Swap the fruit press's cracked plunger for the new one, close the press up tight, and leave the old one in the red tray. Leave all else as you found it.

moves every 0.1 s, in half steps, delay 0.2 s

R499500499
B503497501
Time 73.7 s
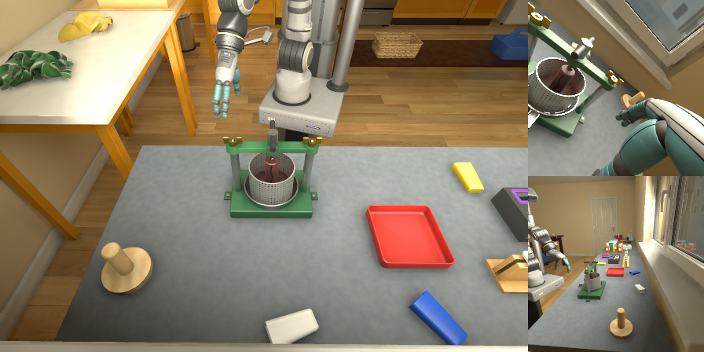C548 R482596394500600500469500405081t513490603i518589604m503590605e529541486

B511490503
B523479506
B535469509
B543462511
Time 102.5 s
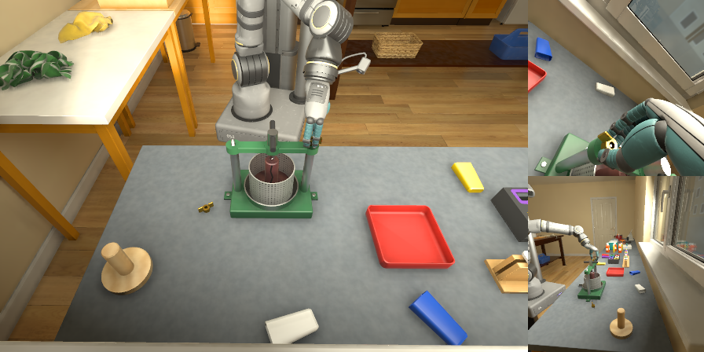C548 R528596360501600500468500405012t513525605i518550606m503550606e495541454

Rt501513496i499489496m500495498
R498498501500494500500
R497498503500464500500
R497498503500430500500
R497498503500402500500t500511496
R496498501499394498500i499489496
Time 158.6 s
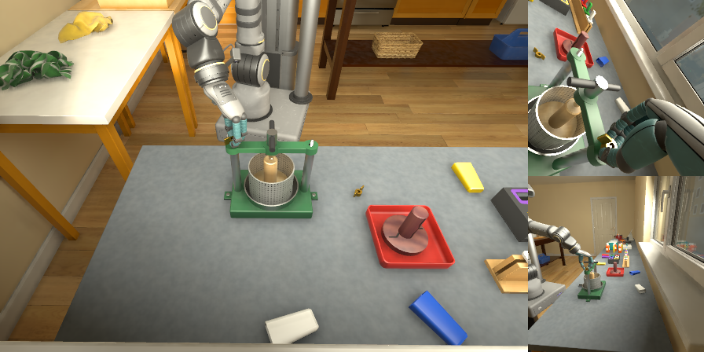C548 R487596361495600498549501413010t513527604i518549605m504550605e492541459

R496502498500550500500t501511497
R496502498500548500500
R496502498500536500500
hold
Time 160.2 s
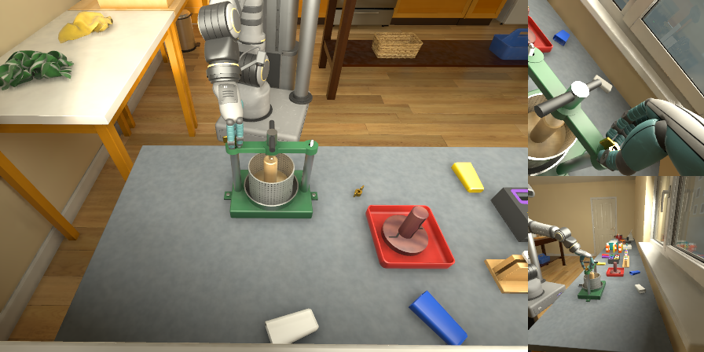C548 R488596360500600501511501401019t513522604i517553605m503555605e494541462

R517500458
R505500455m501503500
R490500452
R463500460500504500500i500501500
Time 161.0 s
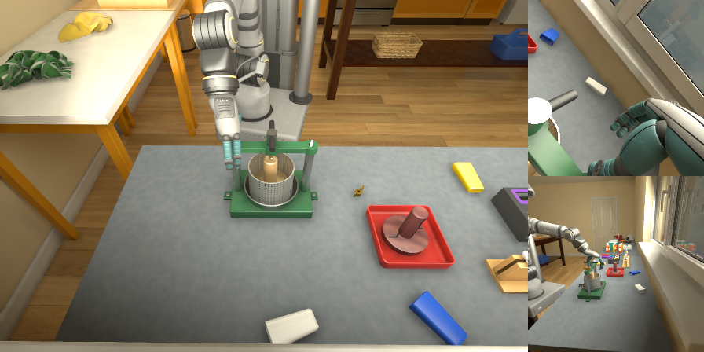C548 R485596348500600501508501400044t516511604i518567606m504568605e490542451

R489502550500510500500t495501500
R513502548500510500500t496499500
R533502541500510500500t497497500
R546500522500510500500t499495500
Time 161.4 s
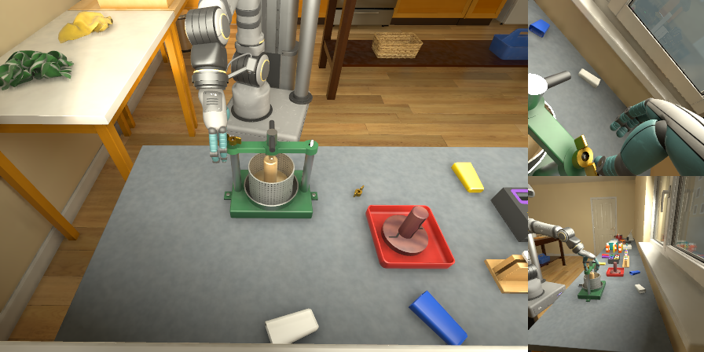C548 R482596355500600501501501400039t512516604i518567606m504568605e492541458

R550500501500512500500t500494500
R538500477502512499500t502494500
R523500461500512500500t504496500
R500500452499510498500t505498500
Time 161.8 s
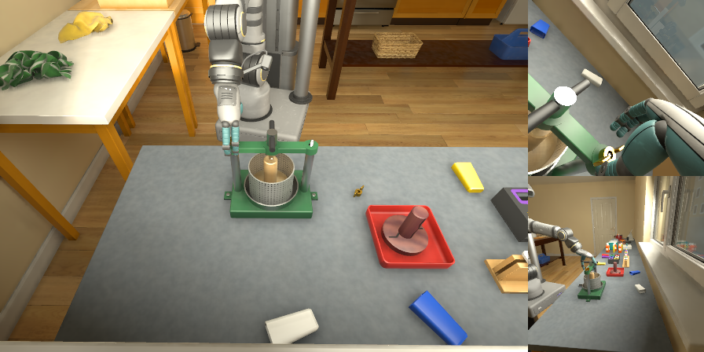C548 R489596357500600501495501400045t508510604i518567606m504568605e494541461

R478500451499510498500t506501501
R457500460500512500500t506504501
R446500474500512500500t504507501
R442500498500512500500t501509500
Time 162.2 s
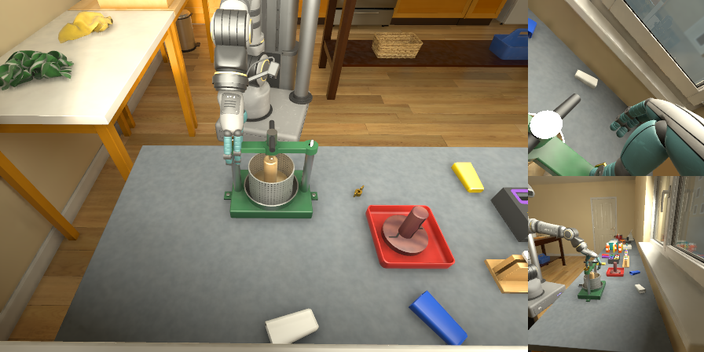C548 R487596350501600501489501401051t515504604i518567606m504568605e491541454

R448500519500512500500t497509500
R466500538500510500500t495507499
R488500548500510500500t493503499
R512500547500510500500t493500500
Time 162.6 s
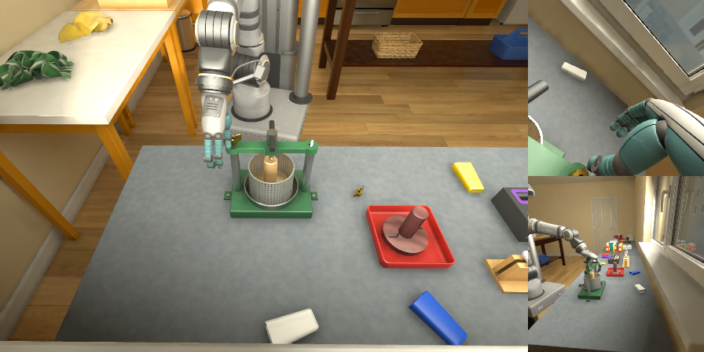C548 R480596351501600501482501402041t518514605i518567606m504568605e491541454

R533500541500512500500t494497500
R548500521500512500500t496495500
R550500501500512500500t498494500
R541500480500510500500t501493500
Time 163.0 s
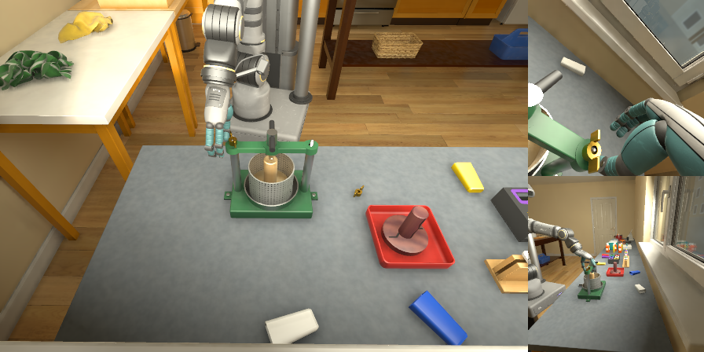C548 R483596358501600501475501403038t509517604i518567606m504568605e495541461

R525500462500510500500t503494501
R502500455500510500500t506496501
R480500452500512500500t507499501
R457500463498512501500t507502501
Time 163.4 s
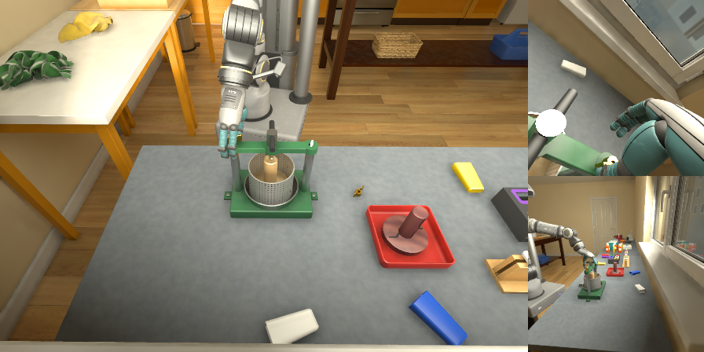C548 R488596354500600501469501405048t507507604i518567606m504568605e494541457

R446502477498512501500t506505500
R442502498498512501500t503508500
R445502518500512500500t498509500
R463500537500510500500t495508500
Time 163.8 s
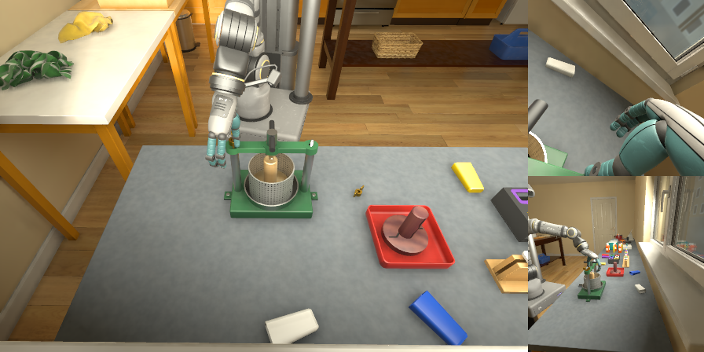C548 R482596349500600501463501407049t519506605i518567606m504568605e491541452

R484500547500510500500t493506500
R512500547500510500500t493503500
R531500539500510500500t493500500
R548500521500510500500t495497500
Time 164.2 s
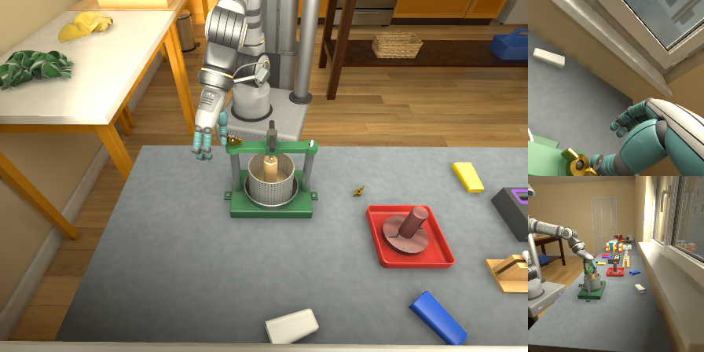C548 R478596356500600501457501410038t515517604i518567606m504568605e494541458

R550500501500510500500t497495500
R542500479500512500500t500493500
R527500463500512500500t502493500
R505500455500512500500t504495500
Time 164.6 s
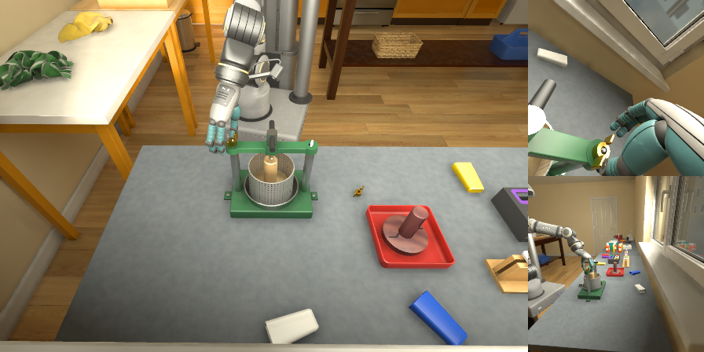C548 R485596358500600501452501413041t507514604i518567606m504568605e495541460

R481502454500512500500t506497500
R460500463499512498500t507500500
R444500478499512498500t507503500
R440500502499512498500t505506500
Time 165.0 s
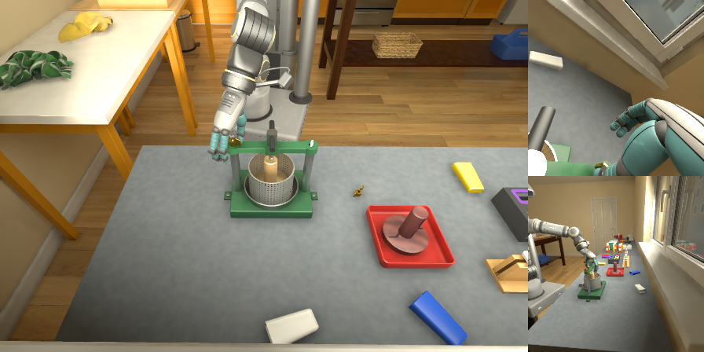C548 R485597351500600501446501416051t510504604i518567606m504568605e492542452

R445500521500510500500t501508500
R460500537500510500500t496509500
R478502546501510502500t494507501
R508502545500510500500t492504501
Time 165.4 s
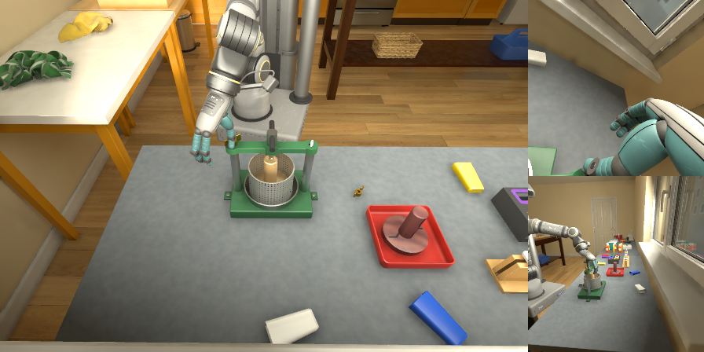C548 R477596353501600501440501420044t521511604i518567606m504568605e492541453

R530500537500512500500t492501500
R546500519500510500500t492498500
R551500503500510500500t494496500
R540502489t497494500
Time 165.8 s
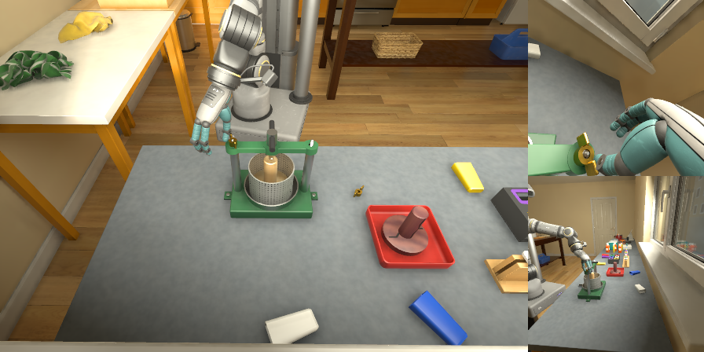C548 R480597359501600501435501424037t512518604i518567606m504568605e495541459

R523502484500504500500t500493500
R509502480t503493500
R504500479t505494501
R504500479t507496501
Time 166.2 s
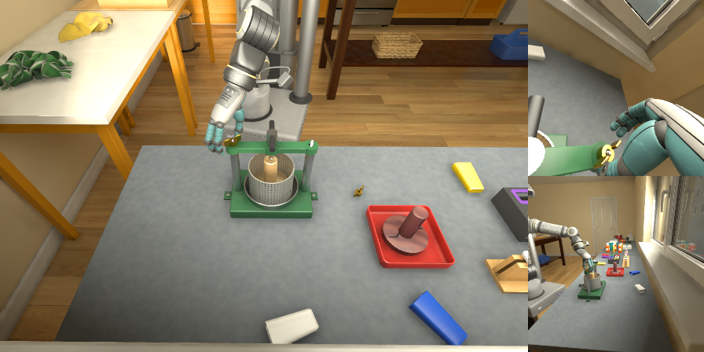C548 R484597358501600501433501426043t506512604i518567606m504568605e494541456

R502500478t509498501
R500500477t512500501
R497500474t514502501
R494500474t516505501
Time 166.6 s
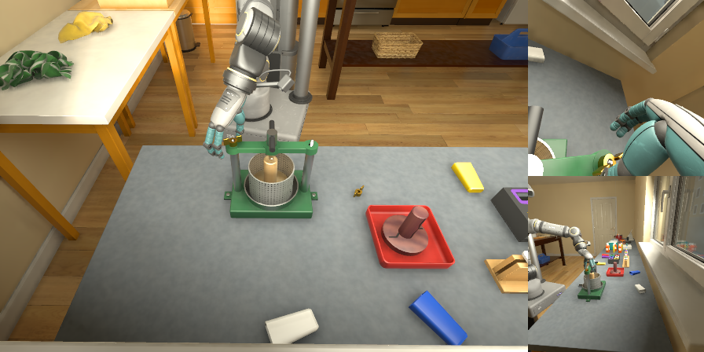C548 R484597355501600501433501426050t504505604i518567606m504568605e493541454

R493500472t517509501
R489500473500508500500t517512501
R484500474498516501500t517514500
R478500476498528501500t517518500
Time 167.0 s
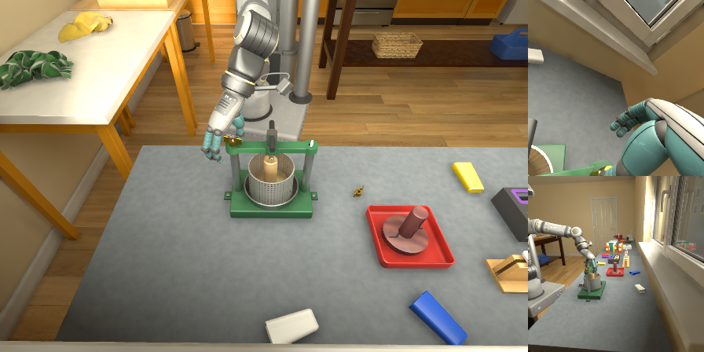C548 R484597353501600501433501426055t507500604i518567606m504568605e491542451

R474500480498540501500t518521499
R468500482498546501500t519525499
R465500485498544501500t519528498
R469500484497532500500t520531497
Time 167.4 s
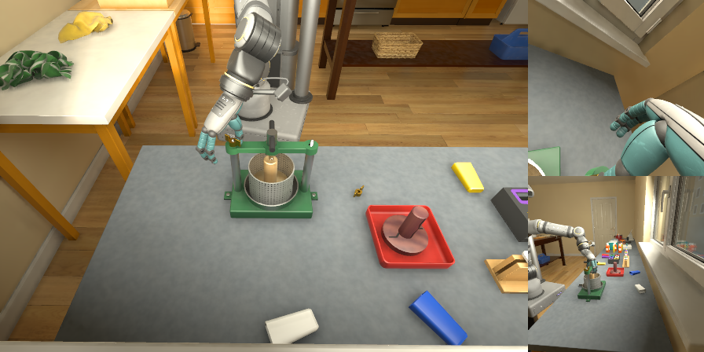C548 R481597352500600501421501438058t507497603i518567606m504568605e489543446

R473500483499520498500t520535496
Rt521538495
Rt521540493
Rt521542492
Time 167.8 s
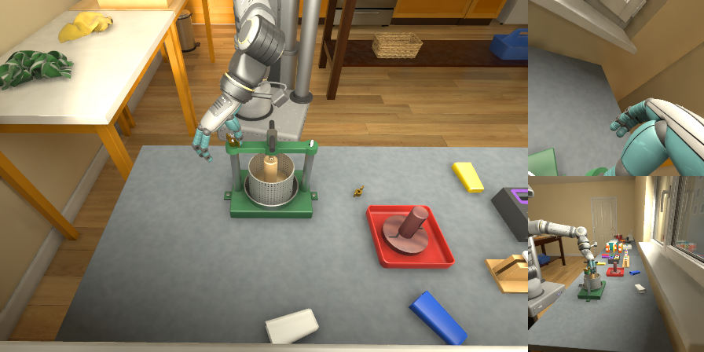C548 R480597353500600501414501448059t508496603i518567606m504568605e489543444

Rt520537495i500499500m500499500
R492490491t510511502
R514474512t506510501i500496499m500498499
R538450521498498501500t505513501i500494499m500497499
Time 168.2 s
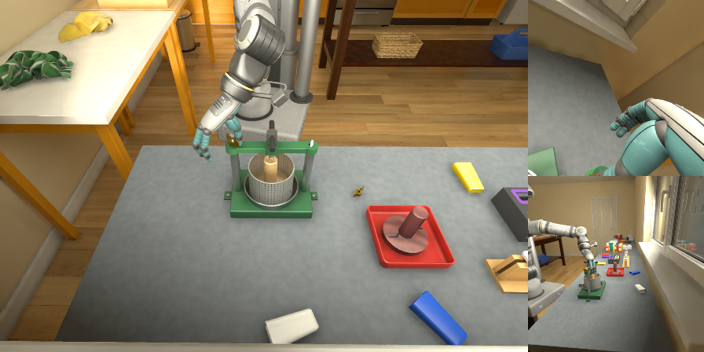C548 R480597353500600501414501448058t508497604i518567606m504567605e489543444

R560422526500486500500t504517501i500493499m500496499
R573418521500472500500
R583432513502462499500t500511499i500493499m500495499
R589458508502456499500t500509499m500496500
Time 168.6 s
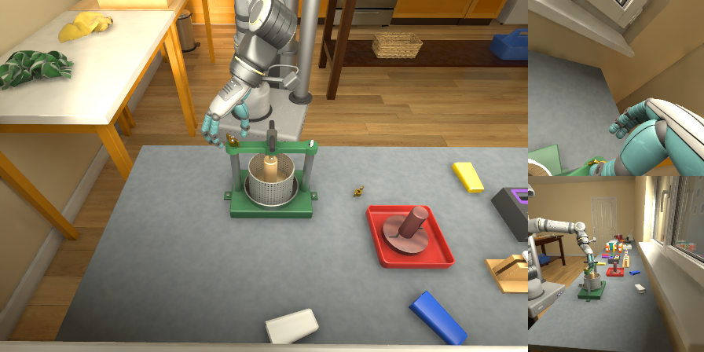C548 R488587356500600500418500443039t513511605i517560604m504564604e492542450

R594476509502452499500t500502500i500505501m500501501
R596490508499450498500
R596500508499450498500
R596512508499452498500
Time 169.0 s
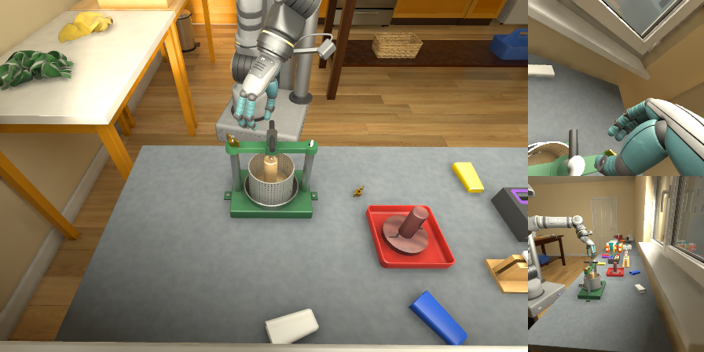C548 R504581358500600501436500424033t513516604i518561605m504562605e494541453

R597520509500452500500
R596526508500452500500
R594530509502450499500
R590536507502450499500
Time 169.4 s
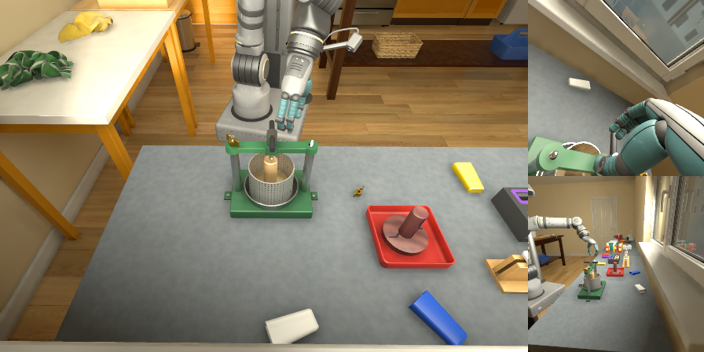C548 R521584359500600500460500409036t513515605i518564605m504563605e495541455

R587544507500452497500
R580554507499452498500
R572564506499452498500
R563572505500450500500
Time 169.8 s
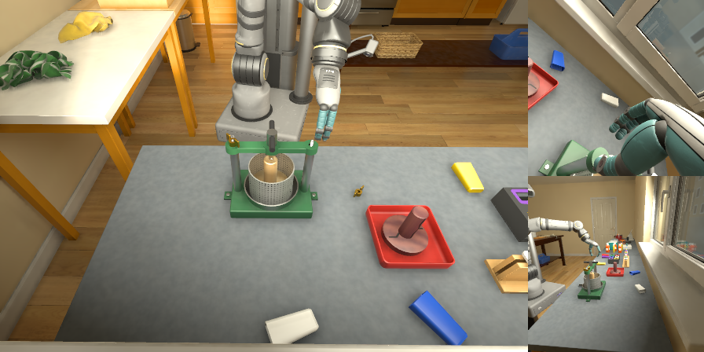C548 R536591360500600501487501401036t513515605i518564605m504563605e496542454

R558580505502450499500
R558584505502450499500
R555586505500452497500
R555586505499452498500
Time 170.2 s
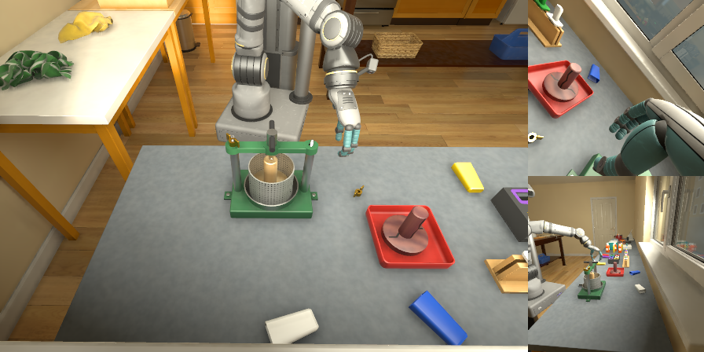C548 R546604361500600501516501401036t513515605i518564605m504563605e495542450

R553586506499452498500e487516439
R553586506499452498500e488520430
R553584506500452497500
R552580504500454497500
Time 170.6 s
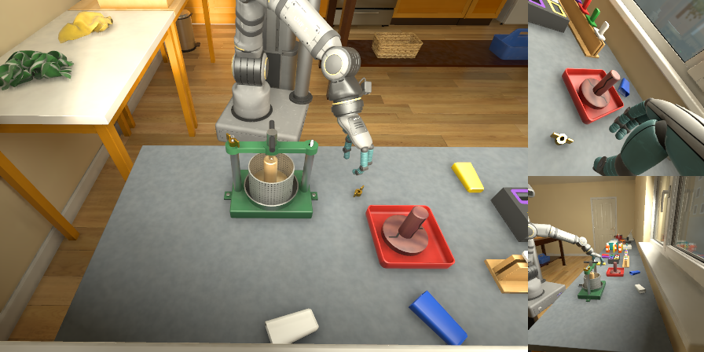C548 R556618362500600500543501410036t513515605i518564605m504563605e494544440

R548572505500458500500
R532554502500468500500
R518530503
R506510501
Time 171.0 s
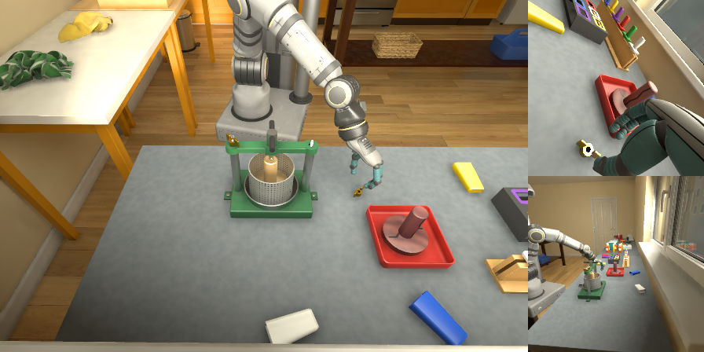C548 R564631363500600501564501423036t513515605i518564605m504563605e493549428

R500500500
hold
hold
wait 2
R497498500
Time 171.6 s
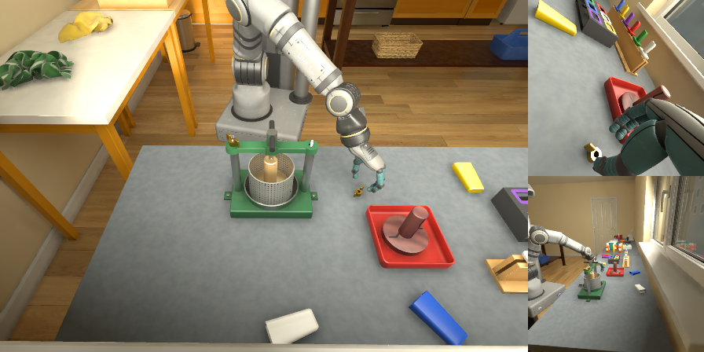C548 R565633363500600501566501425036t513515605i518564605m504563605e493550427

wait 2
R494516499499498498500t500504500i500497500m500497500
R492534499499496498500t500506500i500495500m500495500
R490548498500494500500
R493546498t500505500i500495500m500495500
R496534498t500505500i500495500m500495500
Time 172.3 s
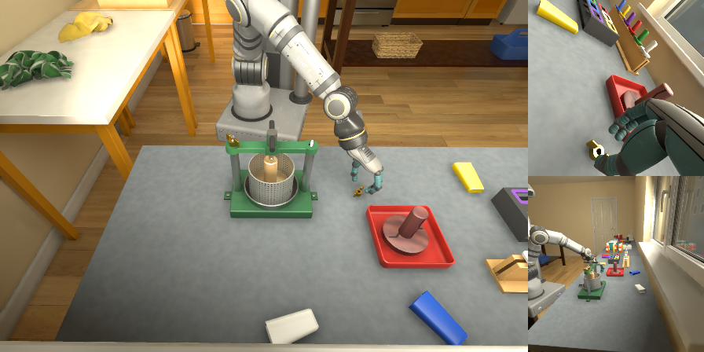C548 R564637363500600500567500426027t513520605i517560605m504559605e493551426

R497522500i500495500m500495500
R497512500t500504500i500495500m500495500
Rt500505500i500495500m500495500
Rt500505500i500495500m500495500
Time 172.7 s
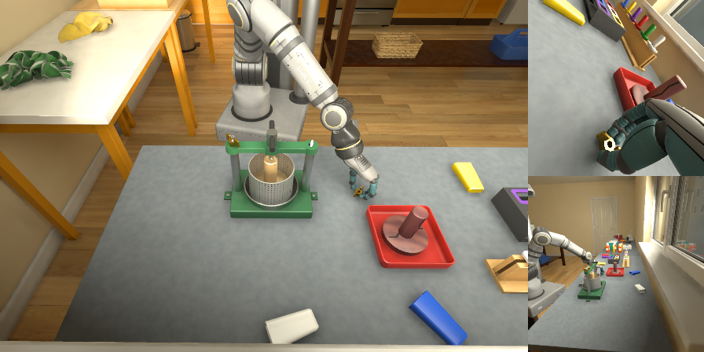C548 R564642363500600501568500427017t513524605i517554605m504554605e494552424

Rt500503500i500495500m500495500
Rt500503499i500498499m500499499
Rt500508497i500496498m500499498
Rt501514495i500494497m500498498
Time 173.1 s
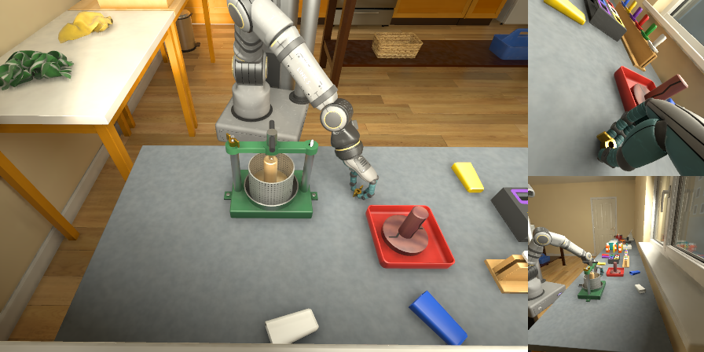C548 R564642363500600501568500427012t513526605i518551606m504550606e495552424

Ri500493498m500496499
Rt501508498i500495499m500497499
R497492500t501507498m500496499
R490462500i499495498
